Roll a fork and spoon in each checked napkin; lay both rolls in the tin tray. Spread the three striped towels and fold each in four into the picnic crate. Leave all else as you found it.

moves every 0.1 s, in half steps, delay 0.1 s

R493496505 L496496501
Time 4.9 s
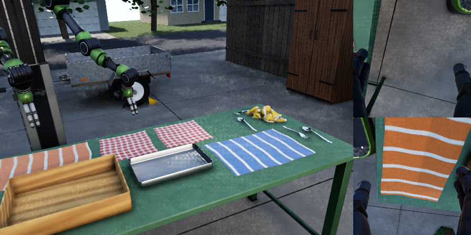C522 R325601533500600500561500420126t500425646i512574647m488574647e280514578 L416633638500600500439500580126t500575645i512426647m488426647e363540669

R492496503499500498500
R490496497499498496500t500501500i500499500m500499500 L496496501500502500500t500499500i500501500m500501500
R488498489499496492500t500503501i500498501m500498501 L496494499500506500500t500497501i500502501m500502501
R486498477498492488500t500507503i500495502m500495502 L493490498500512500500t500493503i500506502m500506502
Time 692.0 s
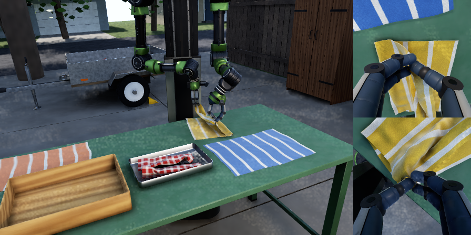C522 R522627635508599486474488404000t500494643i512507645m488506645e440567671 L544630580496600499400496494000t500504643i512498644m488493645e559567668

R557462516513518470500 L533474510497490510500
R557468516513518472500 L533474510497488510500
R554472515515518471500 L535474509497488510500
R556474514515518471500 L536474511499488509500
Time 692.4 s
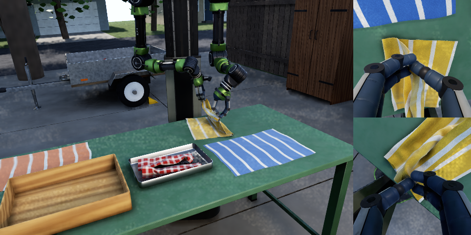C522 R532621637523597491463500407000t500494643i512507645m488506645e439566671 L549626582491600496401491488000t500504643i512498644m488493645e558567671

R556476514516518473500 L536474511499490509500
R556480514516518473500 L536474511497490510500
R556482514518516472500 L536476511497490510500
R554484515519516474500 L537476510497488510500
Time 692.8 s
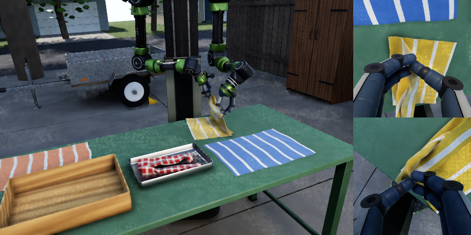C522 R542617640537593497455515412000t500494643i512507645m488506645e440567671 L555622583486599494403485482000t500504643i512498644m488493646e557567672

R556484514519518474500 L537476510498488511500
R555486512519518474500 L539476509498488511500
R553490513519518476500 L539478509500490511500
R544494510516514479500 L532482508499492509500
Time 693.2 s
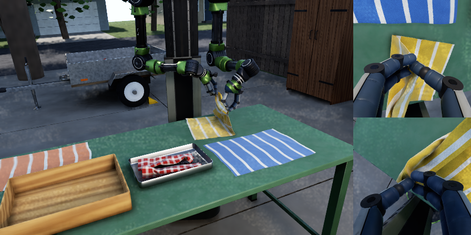C522 R552614642550587502450531419000t500494643i512506645m488506645e441567670 L561618584480598492405479475000t500504642i512498644m488493646e556567673

R531498508514510485500 L524486507500494506500
R517498507 L513492506
hold
hold
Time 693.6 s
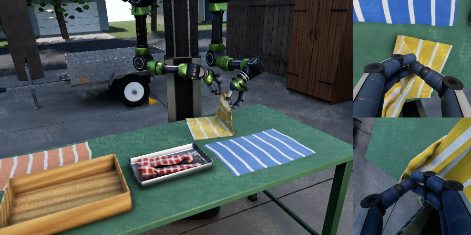C522 R558613643558581505448542425000t500494643i512506645m488506645e442567669 L566616585476597490408474472000t500504642i512498644m488493646e556567672

L499498503
hold
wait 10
R494504500499498503500 L494502500499502498500
R487508498494496506500 L487506498500504494500
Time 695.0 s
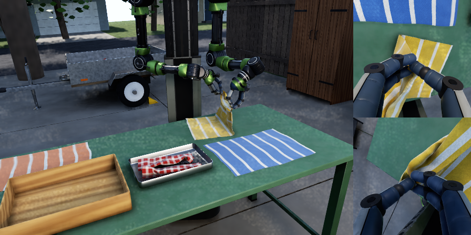C522 R559613643559581505448542426000t500494643i512506645m488506645e442567669 L566615585476597491408474472000t500504642i512498644m488493646e556567672

R471518495489494512500 L473512495502506489500
R457526492483490519500 L461518492503510484500
R445536490481486524500 L452524489504512482500
R441540489480484526500 L445530490504514482500
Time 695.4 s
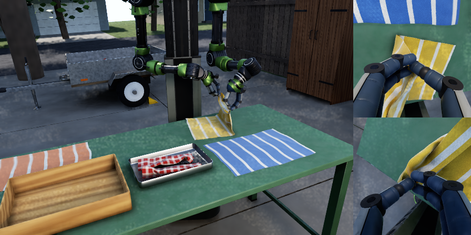C522 R554616642552585502449534421000t500494643i512506645m488506645e441567670 L562618584482598493405481475000t500504642i512498644m488493646e556567672

R438542488482484528500 L445532490505512483500
R437542488482484528500 L445534490504512486500
R435542489484484527500 L447534489504512488500
R435542489484484527500 L447536487504510488500
